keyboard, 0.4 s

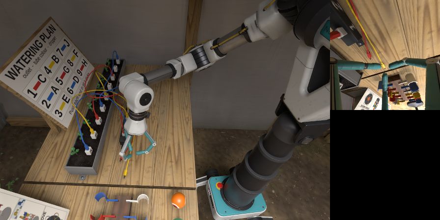R -129 728 373, -16 94 -31, 56 -17 -81, 23, tips 0 -18 167, 16 8 168, -15 9 167. Base. Camera 786, 0 76 66, 100 -1 0

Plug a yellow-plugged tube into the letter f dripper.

> a25 f34 s30 i10 e8 l6 x1
